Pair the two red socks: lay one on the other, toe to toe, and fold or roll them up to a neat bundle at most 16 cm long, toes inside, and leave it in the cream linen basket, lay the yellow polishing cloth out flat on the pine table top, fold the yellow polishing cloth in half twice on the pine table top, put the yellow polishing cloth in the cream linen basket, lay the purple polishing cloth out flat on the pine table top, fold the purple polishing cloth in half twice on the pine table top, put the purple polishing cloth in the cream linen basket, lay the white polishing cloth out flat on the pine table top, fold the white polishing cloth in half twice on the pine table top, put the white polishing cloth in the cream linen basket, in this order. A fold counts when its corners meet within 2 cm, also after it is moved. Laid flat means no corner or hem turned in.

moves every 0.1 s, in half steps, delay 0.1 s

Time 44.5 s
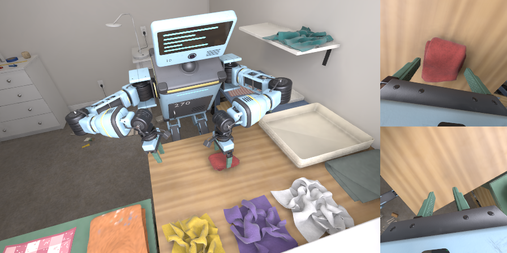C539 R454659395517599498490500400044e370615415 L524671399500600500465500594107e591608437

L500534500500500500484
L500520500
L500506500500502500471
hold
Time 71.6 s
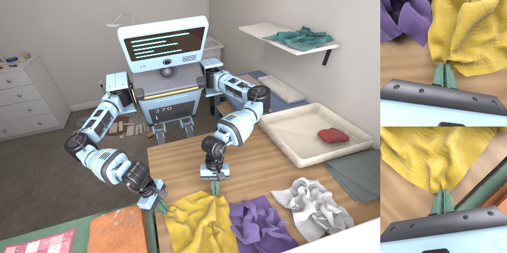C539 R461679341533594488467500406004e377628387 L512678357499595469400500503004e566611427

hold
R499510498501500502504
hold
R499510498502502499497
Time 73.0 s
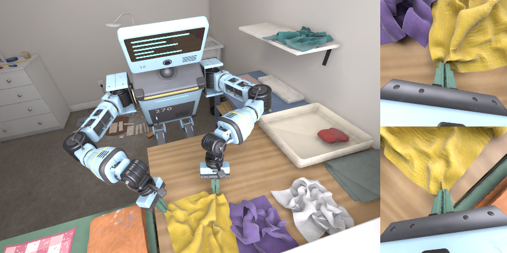C539 R461673341532594489466500406003e377626387 L512672357499595469400500504003e567609427

R499412496495502491500 L504414493489522505500e525462522
R498416494495504489500 L505416488487530506500e527472524
R498416492496504486500 L509416487485534506500e530480525
R498416492496504486500 L509414487485536506500e526480526
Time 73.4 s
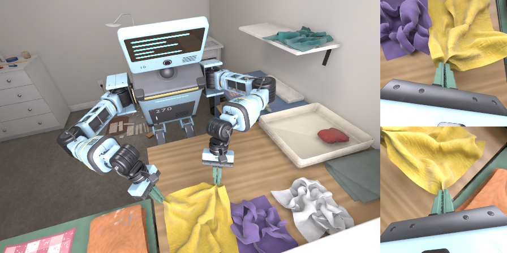C539 R461655340538591485464500407003e375619387 L513654355490592462402498521003e571602431

R498414492494504485500 L509416487485536506500e523484523
R498416492494504487500 L509418487485534506500e517486518
R497408490496502486500 L511408487485536506500e512482515
R499404490499500488500 L513404488489536507500
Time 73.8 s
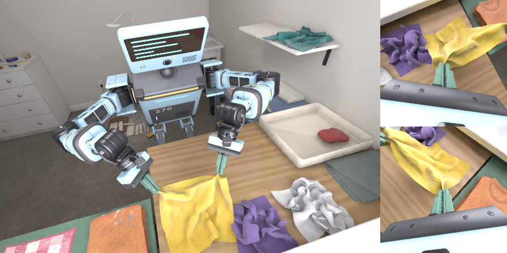C539 R460633338548585480462500408003e372611388 L515632352473586456413498550002e577597436

R500436494 L511436493495522505500
R501476498501500498500 L503476497
hold
hold
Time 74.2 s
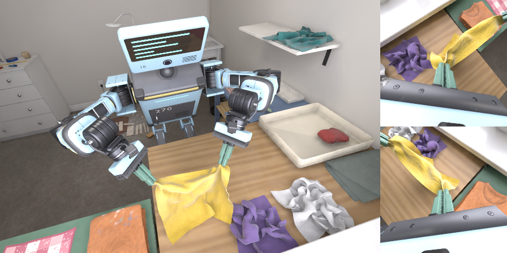C539 R460625337551584481462502408003e373608387 L517624351466584458419497558002e577596437

hold
R500500500 L500500500
hold
hold
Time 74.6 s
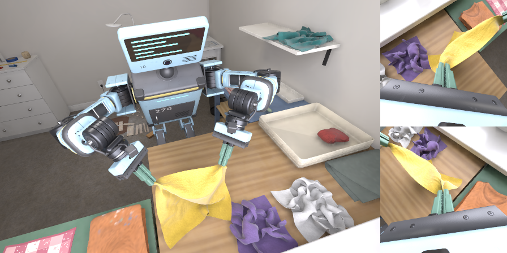C539 R460625337551584481462502408003e373608387 L517624351466584458419497558002e577596437

hold
hold
hold
hold
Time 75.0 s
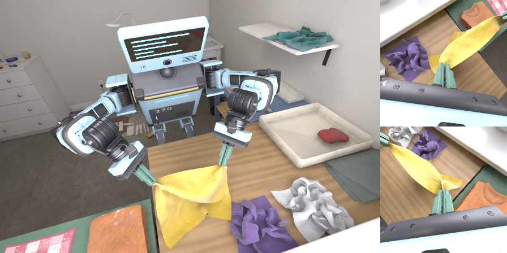C539 R460625337551584481462502408003e373608387 L517624351466584457419497558002e577596437

hold
hold
hold
hold
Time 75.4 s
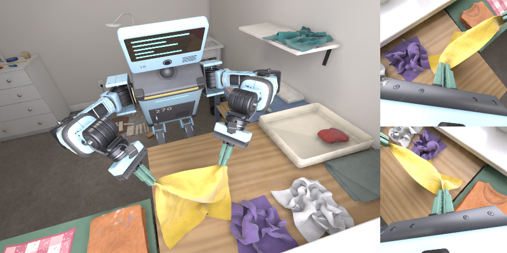C539 R460625337551584481462502408003e373608387 L517624351466584457419497558002e577596437

hold
hold
hold
hold
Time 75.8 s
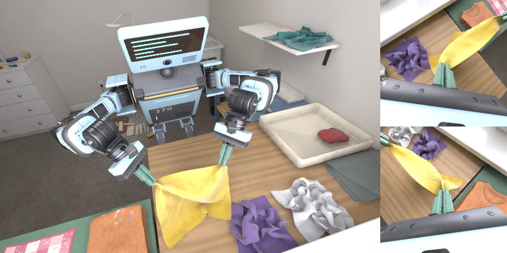C539 R460625337551584481462502408003e373608387 L517624351466584458419497558002e577596437

hold
hold
hold
hold
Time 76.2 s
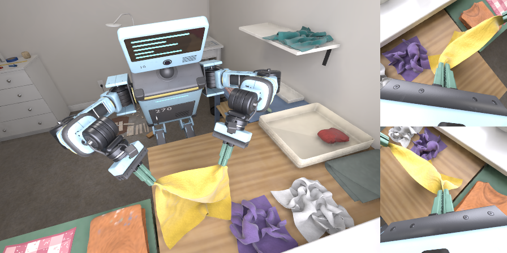C539 R460625337551584481462502408003e373608387 L517624351466584458419497558002e577596437

hold
R494514522509500502500 L498516523507504502500
R488532547516498506500 L494532547515508502500
R485546560519498507500 L492546564519508501500
R483554567517500510500 L490552571519506501500
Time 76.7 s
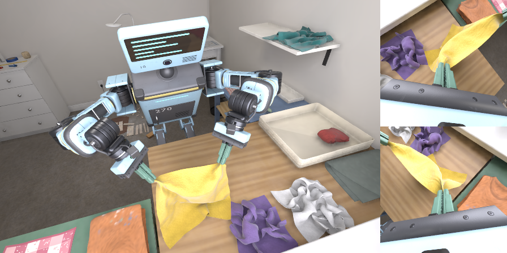C539 R459629343549586487462508408003e372610388 L516628358464586465421492561002e578598438

R483560567513502511500 L492560569516502498500e525514522
R486562564509504512500 L491562567513500494500
R486564562506504513500e476512511 L491564565510498491500
R485562560501504512500 L490564561509496489500
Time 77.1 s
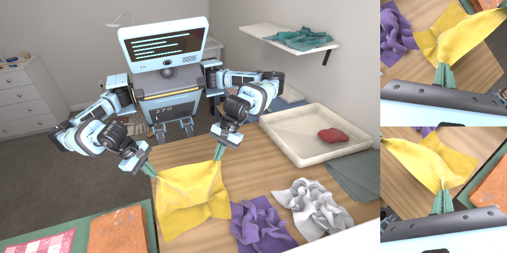C539 R455642357542591494460513409003e366615390 L514641373466591475421488560002e584601442

R485562560501506512500 L490562561508494490500
R485562560501506512500 L490560563506494490500
R485558560499506513500 L492558562505494488500
R485556560497506513500 L491556560505494488500e503504503
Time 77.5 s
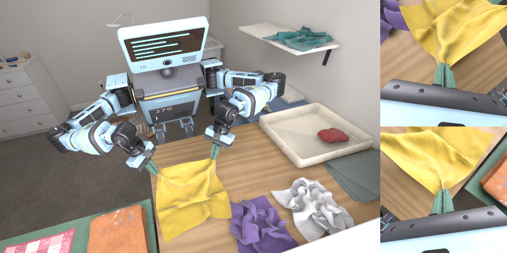C539 R452656371533594493455509411003e361618393 L512655386475594478418491556003e587604445

R485556560497506513500 L490554561503494489500e498502499
R485554560497506511500e497510503 L490552563503494487500
R485550560497506511500e501510502 L490550561503496489500
R486542556499504511500 L487542558504496491500
